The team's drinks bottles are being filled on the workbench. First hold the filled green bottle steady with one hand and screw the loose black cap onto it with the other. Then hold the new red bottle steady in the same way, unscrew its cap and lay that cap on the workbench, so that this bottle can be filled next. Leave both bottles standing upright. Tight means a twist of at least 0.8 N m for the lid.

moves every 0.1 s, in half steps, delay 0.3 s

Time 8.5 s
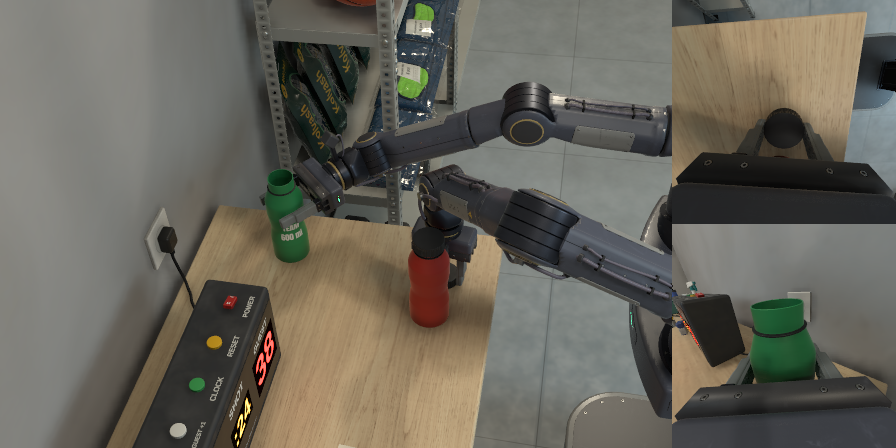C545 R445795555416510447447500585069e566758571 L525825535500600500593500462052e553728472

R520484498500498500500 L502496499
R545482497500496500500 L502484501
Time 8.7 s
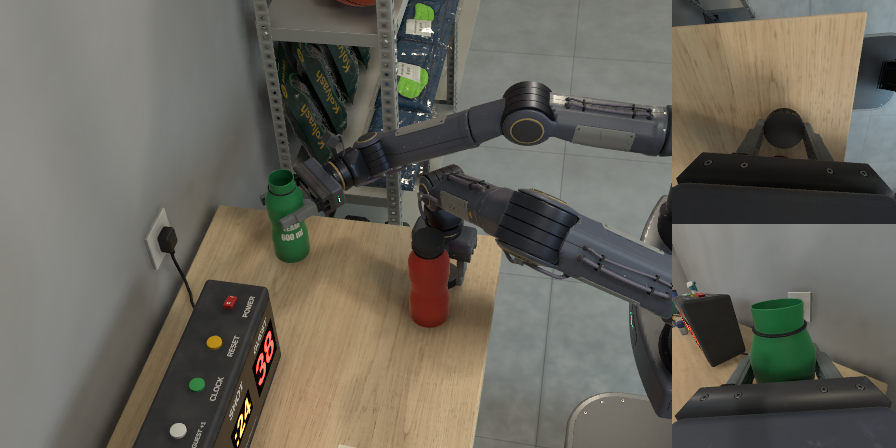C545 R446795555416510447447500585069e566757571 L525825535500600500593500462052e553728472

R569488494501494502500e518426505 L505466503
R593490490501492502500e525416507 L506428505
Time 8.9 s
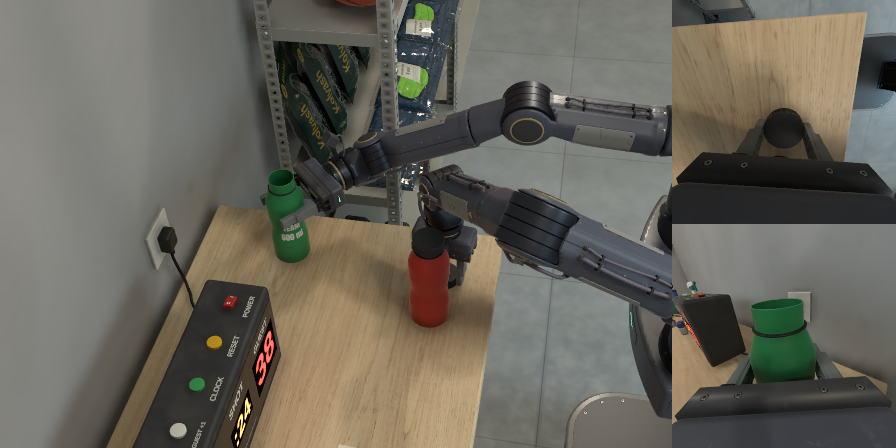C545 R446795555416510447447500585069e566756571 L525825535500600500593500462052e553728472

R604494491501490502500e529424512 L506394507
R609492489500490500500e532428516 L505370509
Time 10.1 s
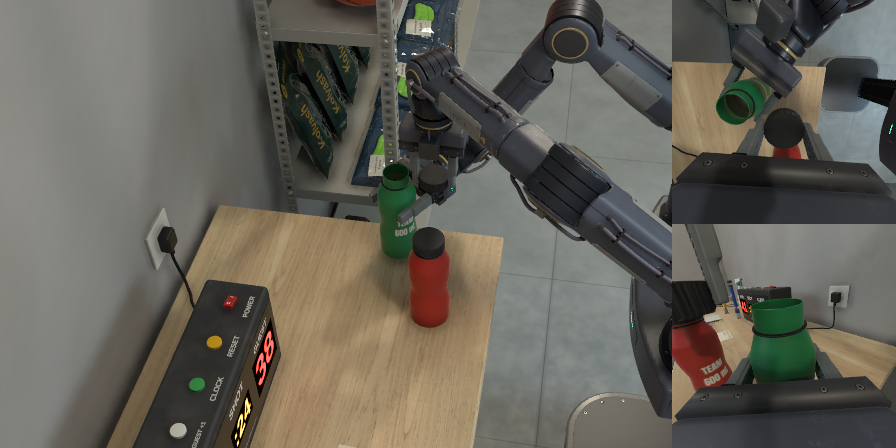C545 R501793551425511435435500576069e584718579 L520772548500600500596500473052e563717482

R504506499
R502502499 L501500498
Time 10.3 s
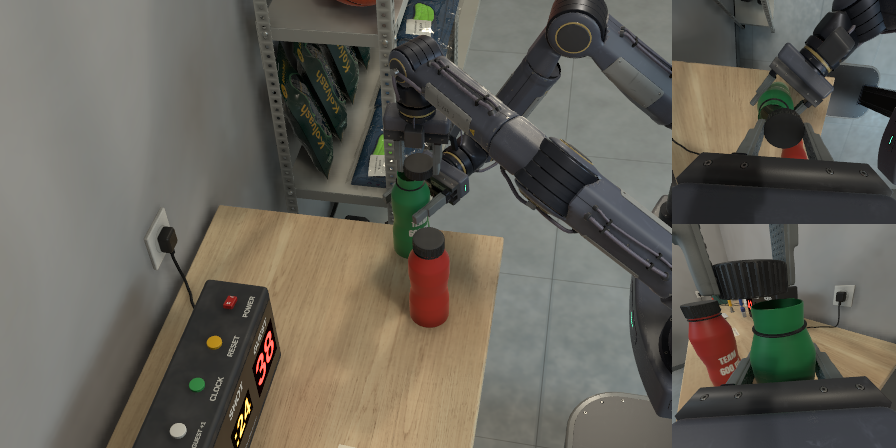C545 R506793550426511434433500575069e585717579 L514771554500600500598500479052e562723492

hold
hold
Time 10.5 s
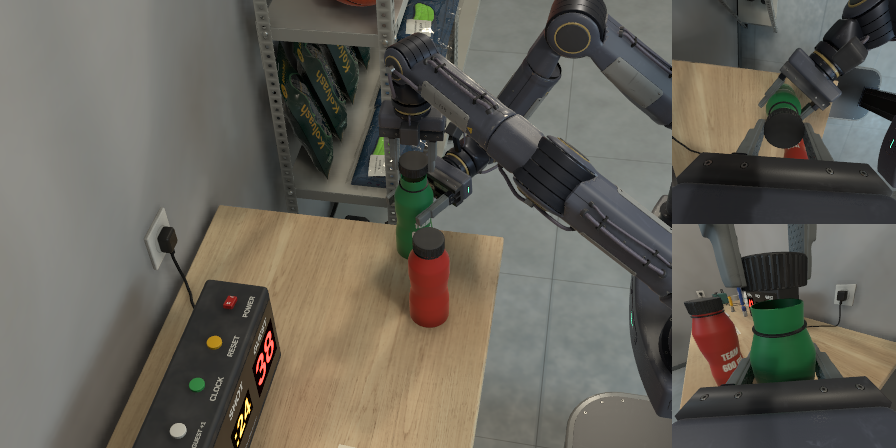C545 R507794550426510433433499574069e585718580 L513771555500600500598500480052e562725495

hold
hold
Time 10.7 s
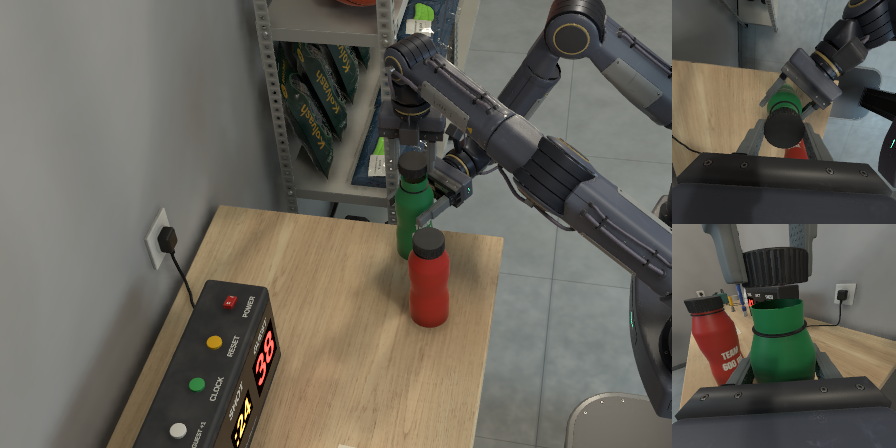C545 R507795550426510433433500574069e584718580 L513772555500600500598500480052e562725495

L501500498
hold
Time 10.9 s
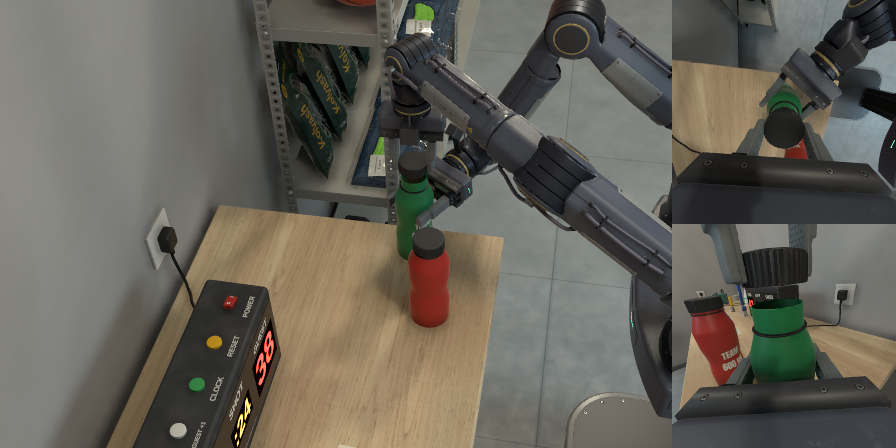C545 R507795550426510433433500574069e584718580 L513772555499600500598500480052e562725495

hold
hold
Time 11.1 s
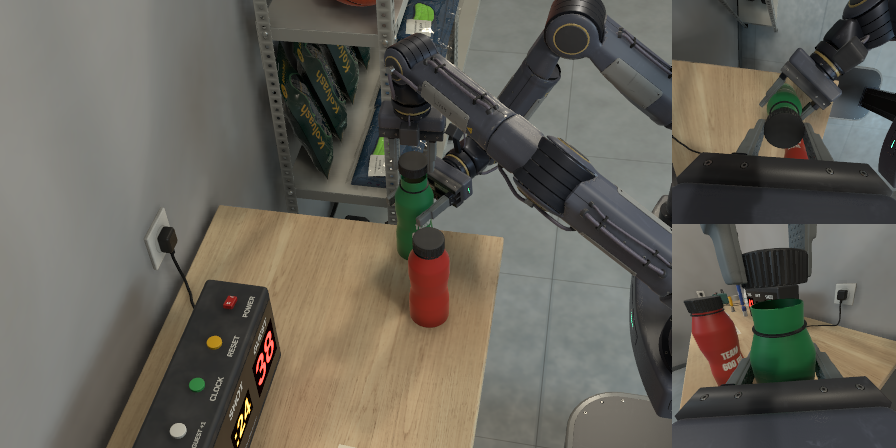C545 R507795550426510433433500574069e584718580 L513772555499600500598500480052e562725495

L505506494511500501500
L506512492520498503500
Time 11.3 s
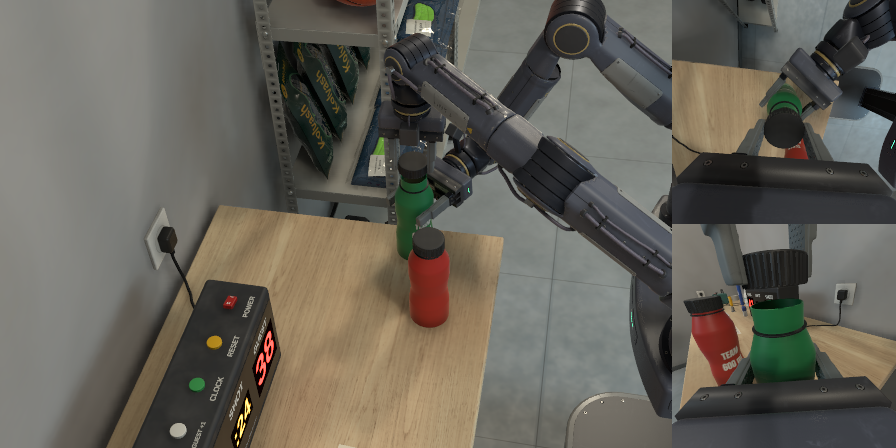C545 R507795550426510433433500574069e584718580 L513772555500600499598500480052e562725495

L505514490522494504500
L507512496518490503500
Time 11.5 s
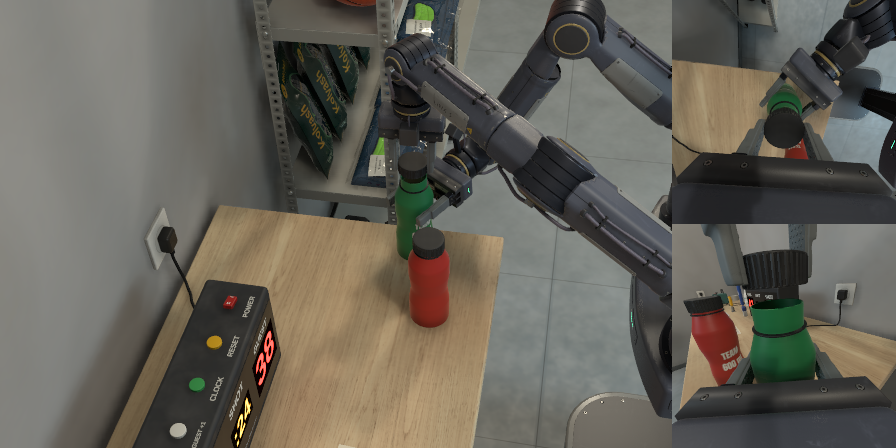C545 R507795550426510433433500574069e584718580 L513772555499600500598500480052e562725495

R501500498500500500500 L504508501510484499500
L503504503505476496500
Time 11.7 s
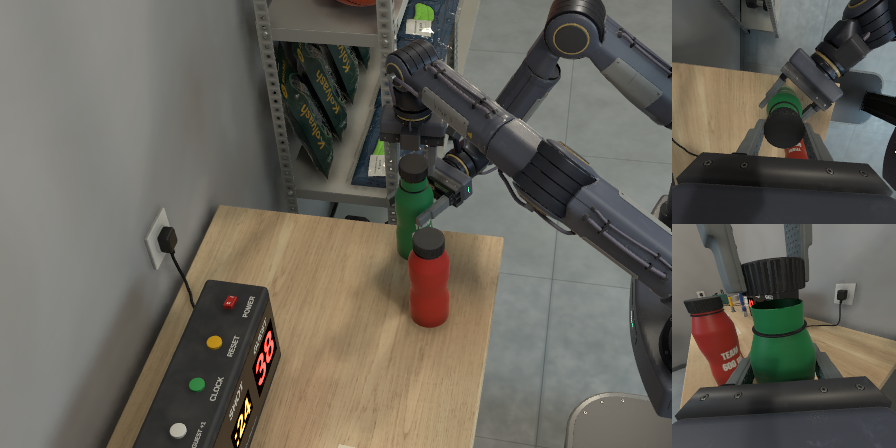C545 R507795550426510433433500574069e584718580 L513773554498600506598503481052e561722488

L499504504501470496500
L501504504501466496500
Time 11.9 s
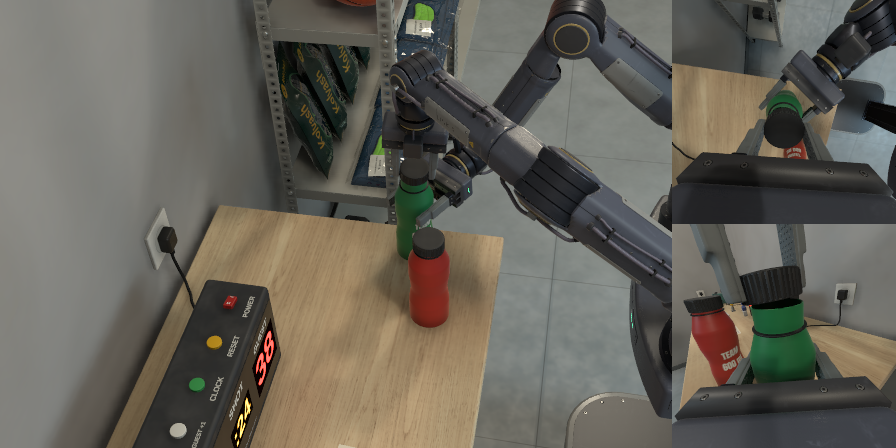C545 R507795550426510433433500574069e584718580 L513775554497599512599505484052e561720482

L501506504498466494500
L502508501496468495500
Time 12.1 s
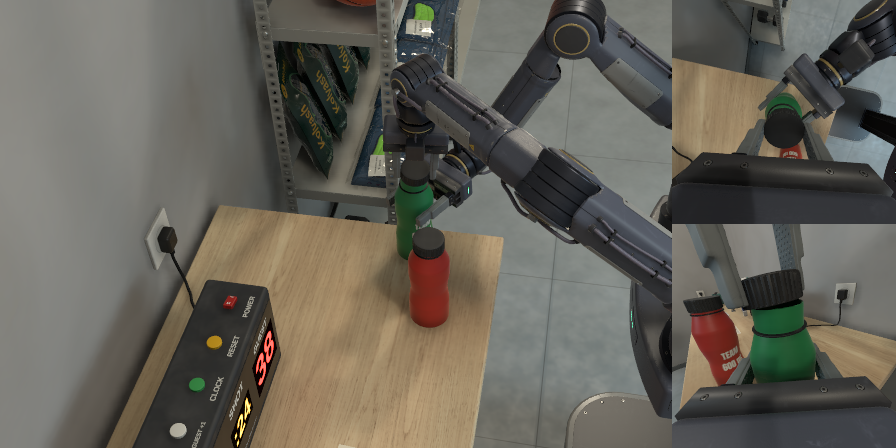C545 R507795550426511434433500574069e584718580 L514775554497599514599504490052e561719482

L504508499488478495500
R503498497 L501512496484486494500
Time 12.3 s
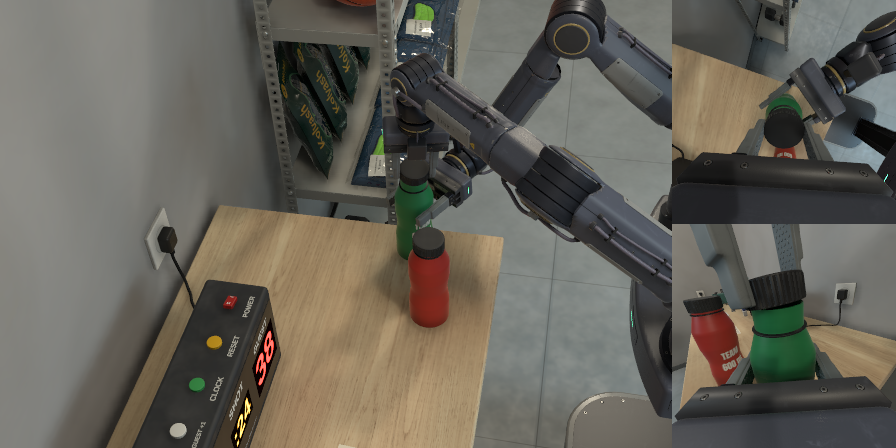C545 R507795550426510434433500574069e584718580 L513776555497599514600503505052e561719483

L501514496484494494500
L500512494487498498500
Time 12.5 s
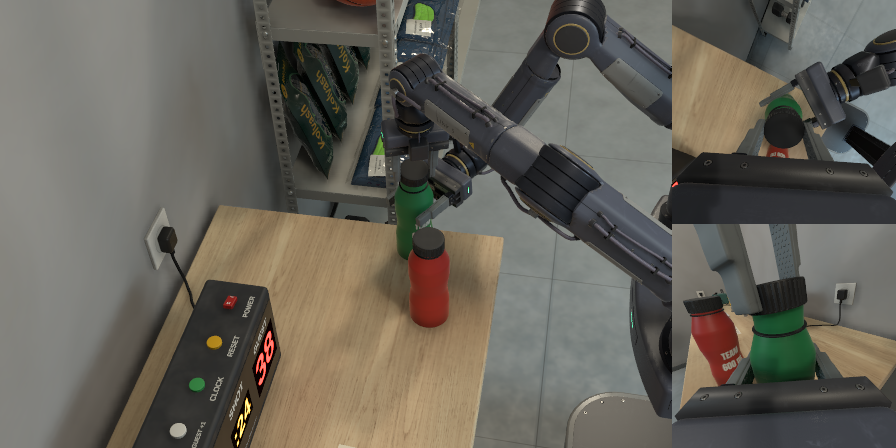C545 R507795550426510433433500574069e584718580 L513777555497599512599501516052e561720485

L503506495
hold
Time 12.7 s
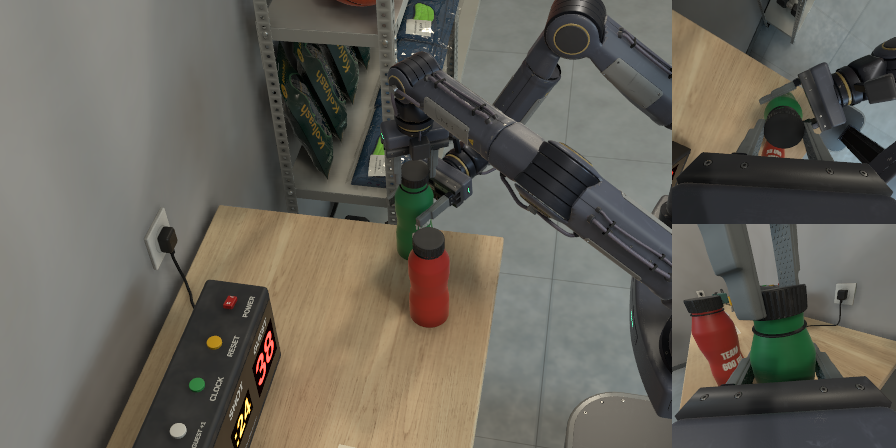C545 R507795550426510434433500574069e584718580 L513778555499600506598500521052e561722489

hold
L501504496498534499500e492516502
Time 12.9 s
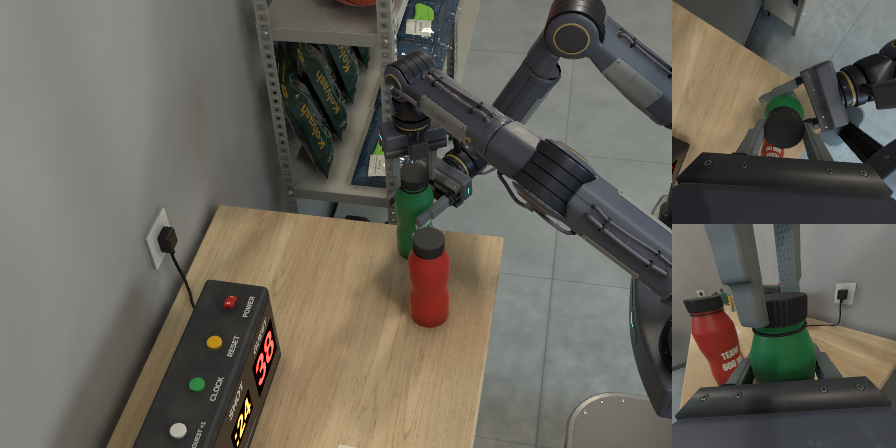C545 R507795550426511434433500574069e584718580 L513779555500600502597500522052e561724492

L501504496496570501500
L501504496498600501500
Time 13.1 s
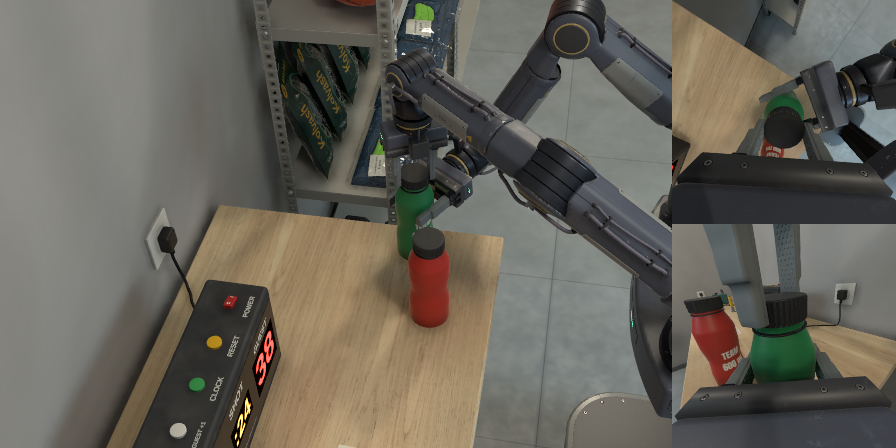C545 R507795550426510434433500574069e584718580 L513779555500600501597500522052e562724492

L500504494498614501500
L501504496498624501500
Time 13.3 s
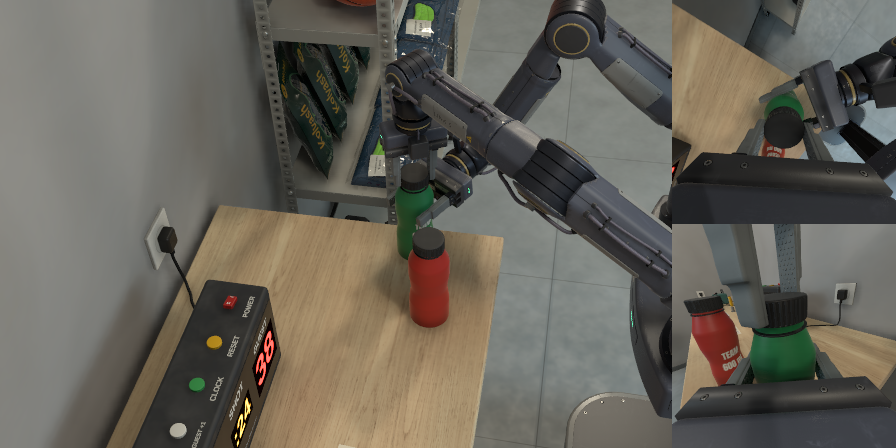C545 R507795550426510434433500574069e584718580 L513779555500600501598500521052e561724492

L501504496499626502500e488516501
L501504496499628502500
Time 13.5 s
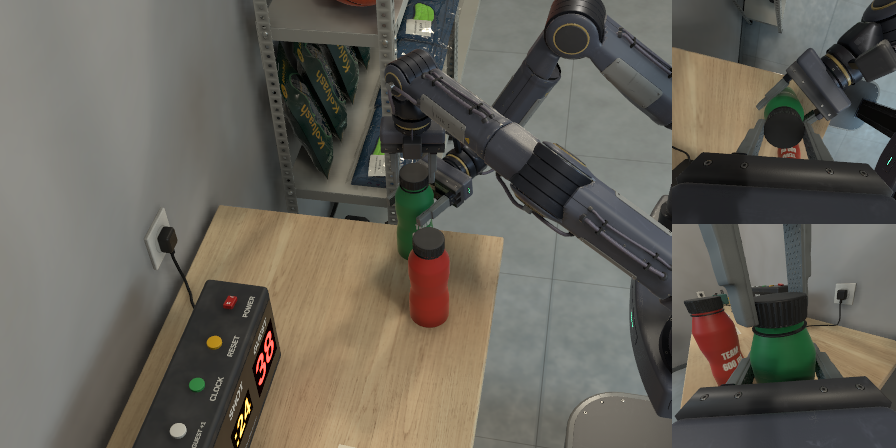C545 R507795550426510434433500574069e584718580 L513779555500600501600500492052e560725492

L499504496499626502500
L499504498499626502500
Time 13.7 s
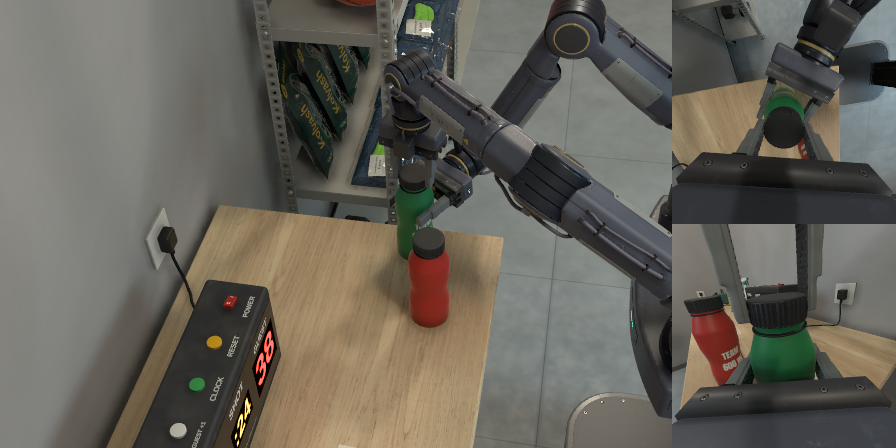C545 R507795550426510434433500574069e584718580 L513779555501600501582500443052e560726491

L499506498499626502500
L501506498499628502500e491514496
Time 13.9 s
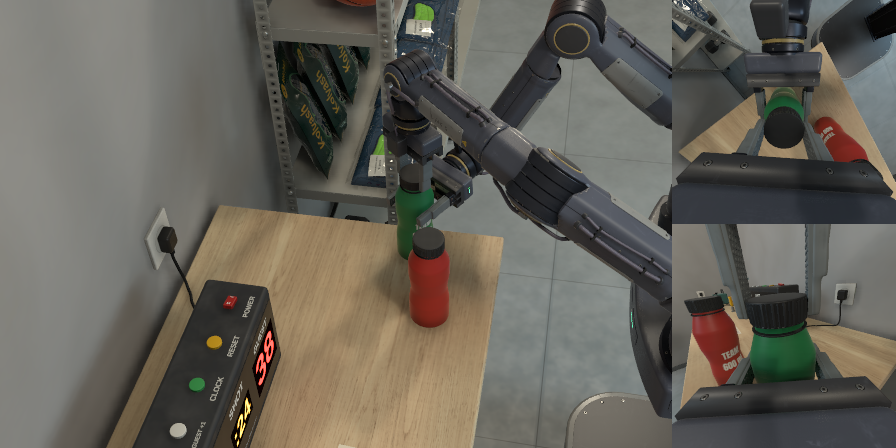C545 R507795550426510434433500574069e585718580 L513779555501600501550501413052e559727491

L501506498501626502500
L501506498501624502500
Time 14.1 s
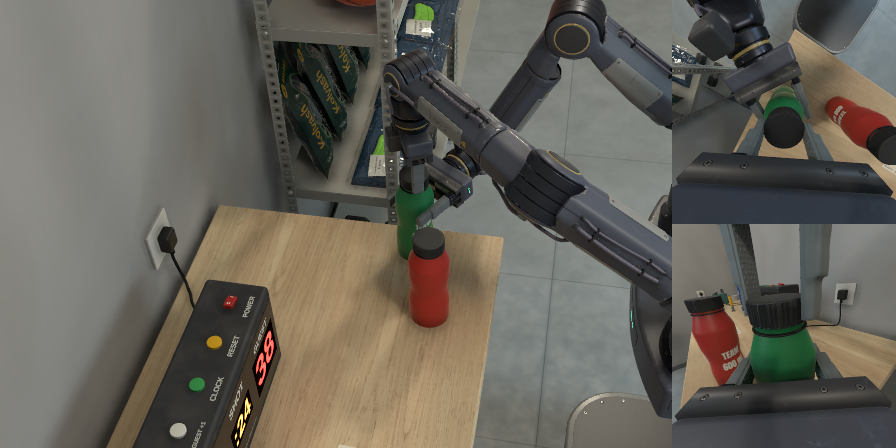C545 R507795550426510433433500574069e585718580 L513779555501600501509501400052e558728491

L501506498501626502500
L501506498501626502500
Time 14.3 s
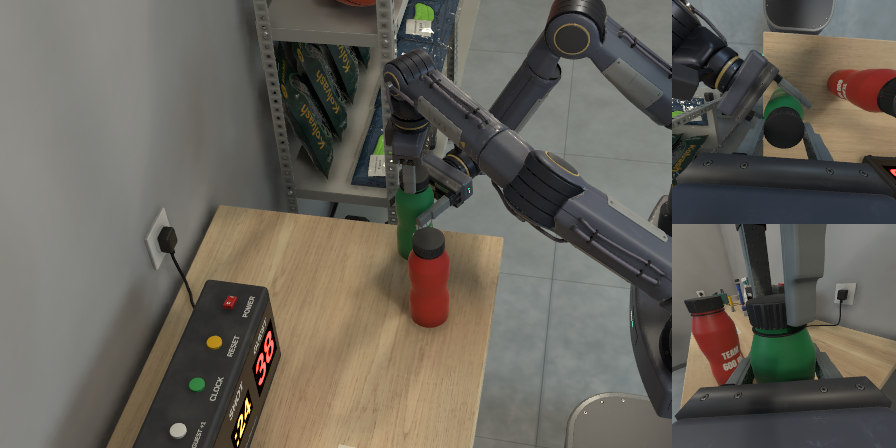C545 R507795550426510433433500574069e584718580 L513779555501600500464500407052e558729491

L501506498500626500500e491518496
L501506498500628500500
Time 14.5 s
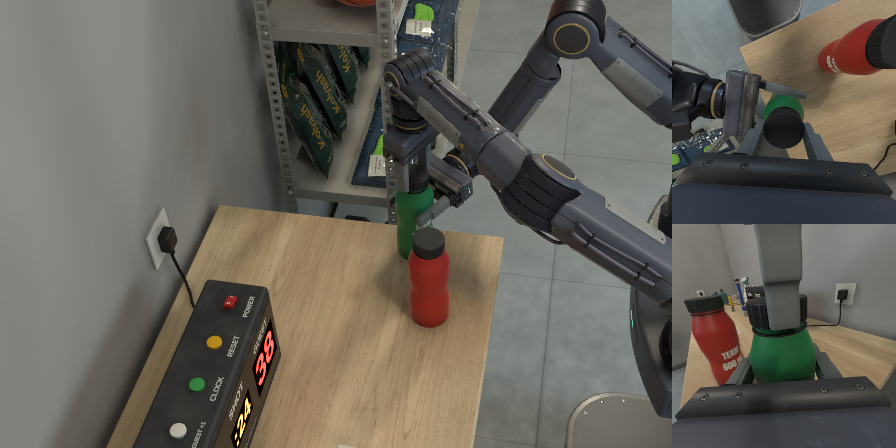C545 R507795550426511434433500574069e584718580 L513779555501600500436500423052e557730491

L501506498502626499500
L503506497502626499500
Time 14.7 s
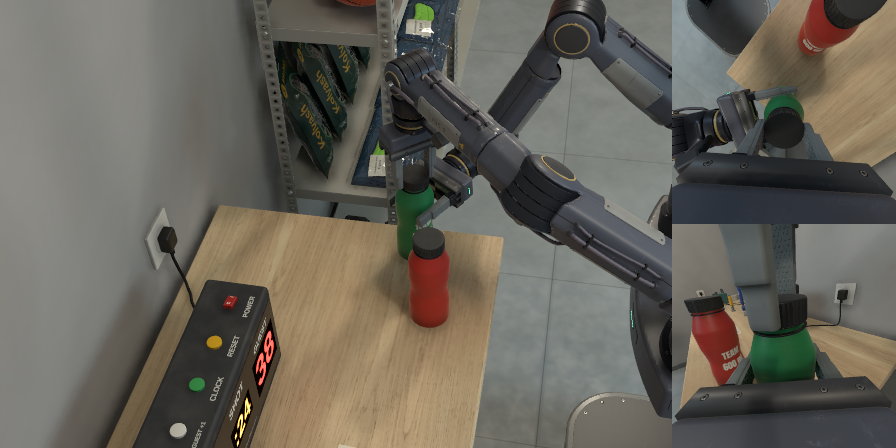C545 R507795550426511434433500574069e584718580 L513779555500600500406500467052e557730491

L503506497502624499500
L503506497502616499500
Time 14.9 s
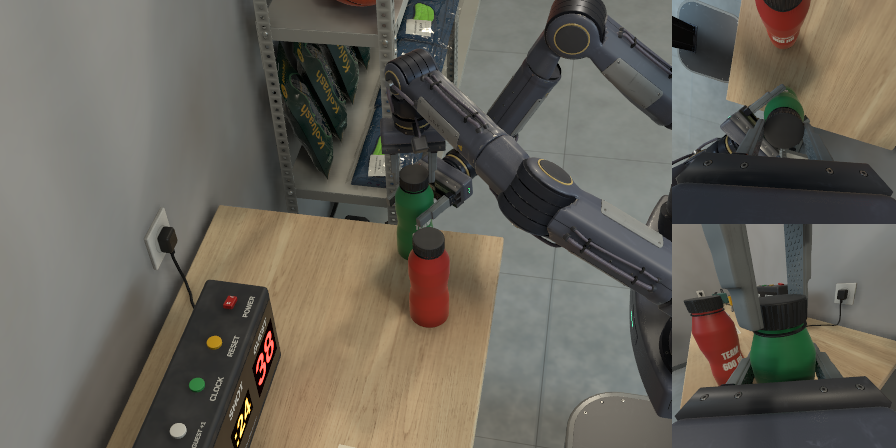C545 R507795550426511434433500574069e584718580 L513779555500600500400500500052e556732491

L503506495499602498500e491516498
L503504495499580498500
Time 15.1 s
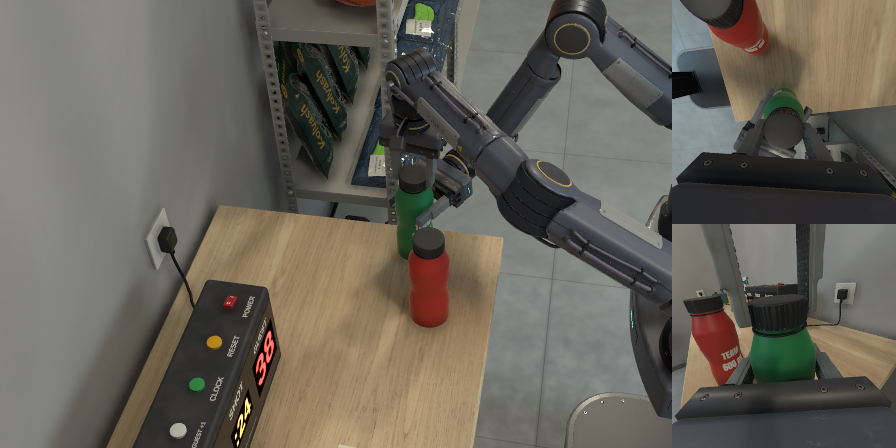C545 R507795550426511434433500574069e585718580 L513779555500600500414500551052e556732490

L503504495499560498500
L503504495499544498500
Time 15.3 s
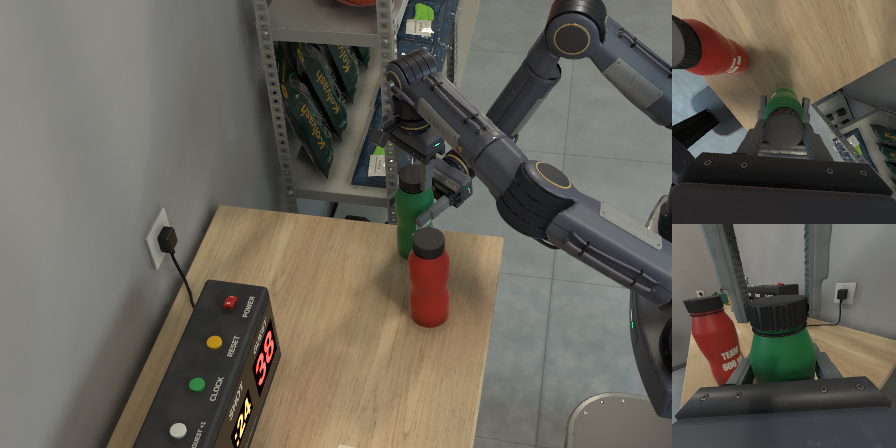C545 R507795550426511434433500574069e585718580 L513780555499600500442500581052e556732490

L503504497499534498500
L503504497499524498500
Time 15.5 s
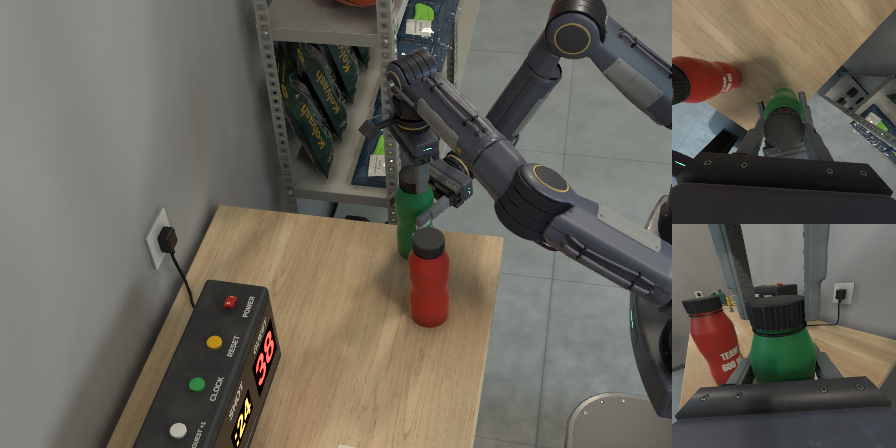C545 R507795550425511435434500575069e585718580 L513780555499600500467500594052e555733489

L503504497500524500500
hold
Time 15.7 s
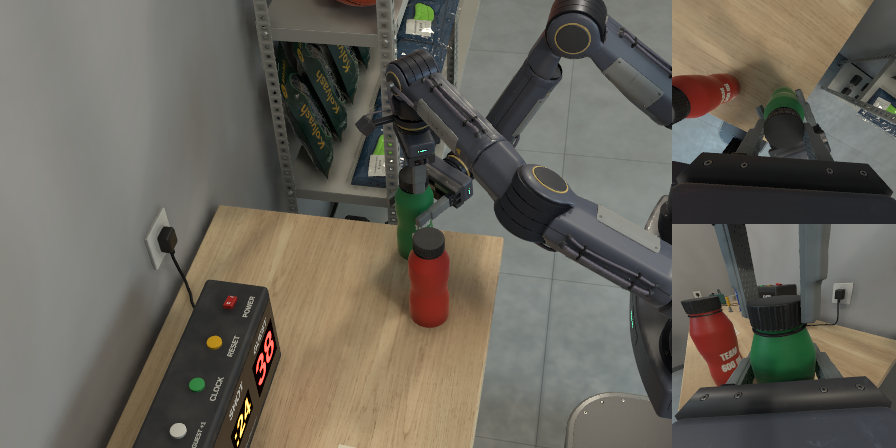C545 R507795550425511435435500576069e585718580 L513780555499600500481500598052e555733489

hold
R503500497500486500532 L503504497500516500524
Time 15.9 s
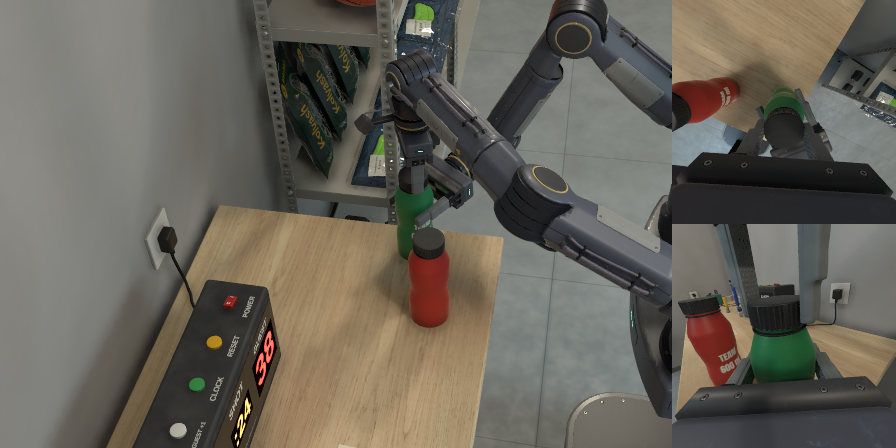C545 R507795550423511437437500577069e585717579 L513780555500600500485500599052e555734489

hold
hold
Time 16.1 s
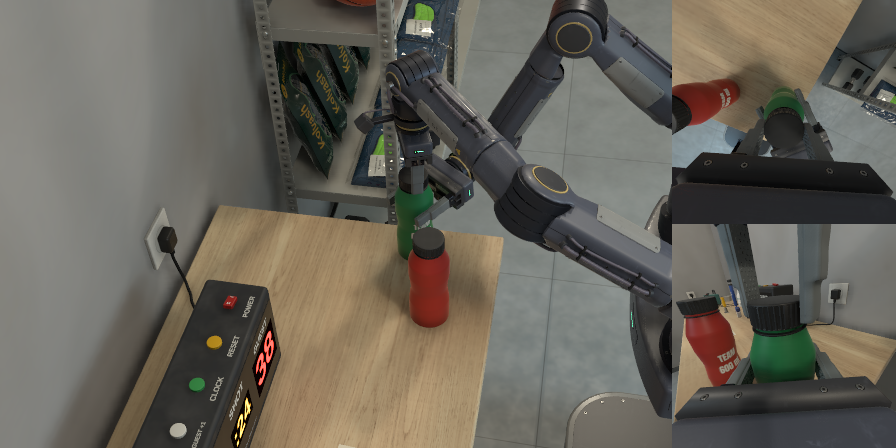C545 R507795550422511438438500578069e585717579 L513780555500600500487500599052e555733489

hold
hold
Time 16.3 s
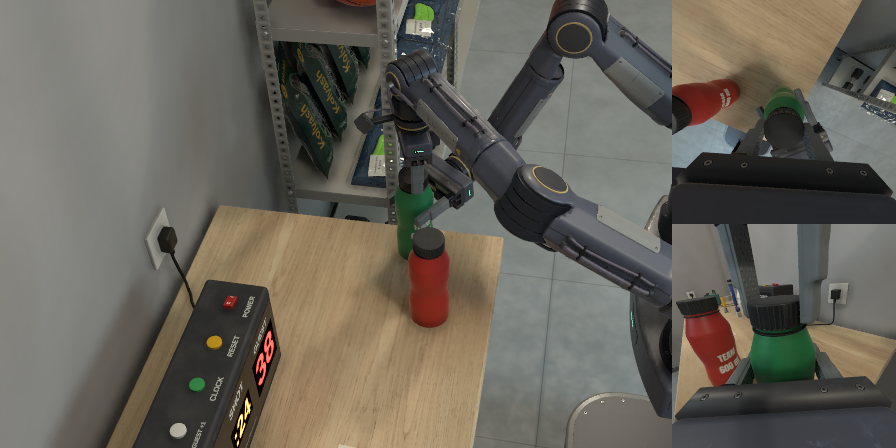C545 R507795550423511438437500578069e585717579 L513780555499600500487500599052e555733489

hold
hold
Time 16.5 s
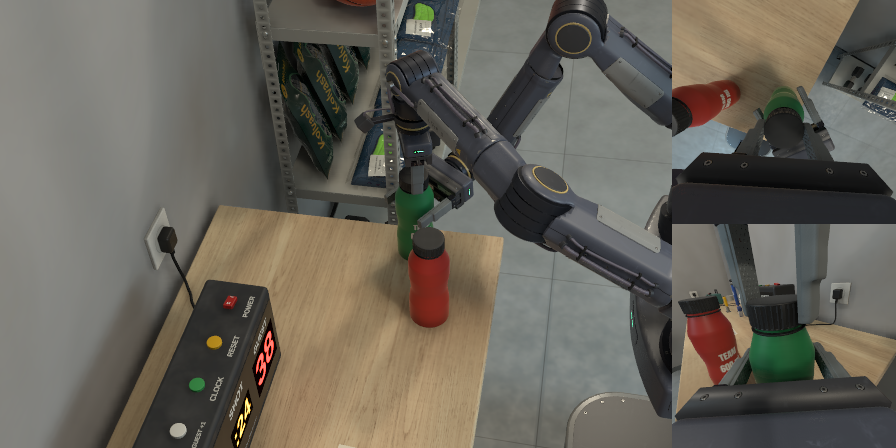C545 R507795550423511437436500577082e585718580 L513780555499600500489500599052e555733489

hold
R504498499
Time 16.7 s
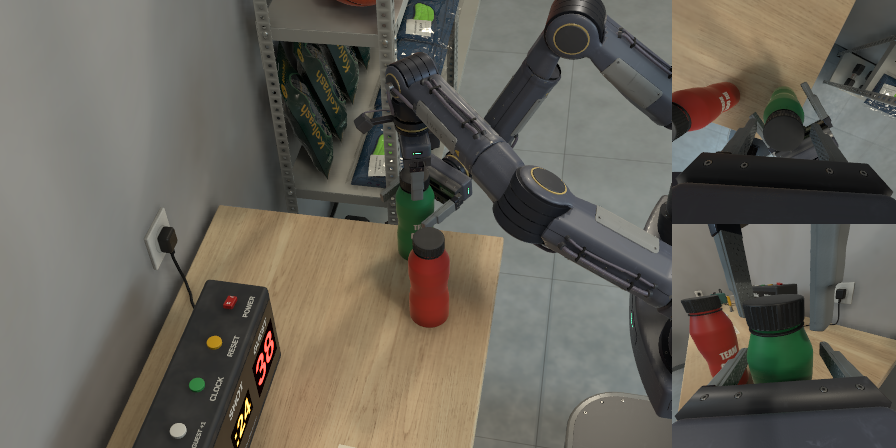C545 R507795550426511434434500575101e585718580 L513781555500600500493500600076e554734489

R512498507 L501486498
R526496519 L503470497
